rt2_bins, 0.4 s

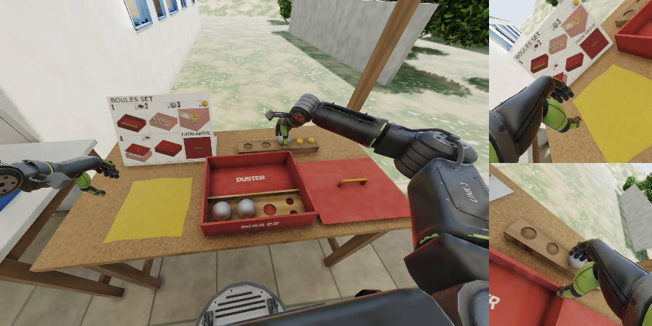R 624 -254 127, -1 0 -100, 100 -5 -1, 77, tips 15 1 125, 21 93 126, 4 92 126, -13 93 122, -28 95 107. L 468 357 154, 10 -5 -99, -95 28 -11, 46, tips 15 -17 124, 21 -77 126, 4 -77 125, -12 -78 122, -28 -80 109. Base. Head -9 46. Camera 102 -12 560, 68 -11 -72, -16 -99 0

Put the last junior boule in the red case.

0 177 90 127 127 128 128 52 128 128 128 128 128 128 128 128 128 128 128 128 128 128 128 128 128 128 128 128 128 135 128 128 128 128 128 128 128 128 128 128 128 128 128 128 128 128 128 128 128 128
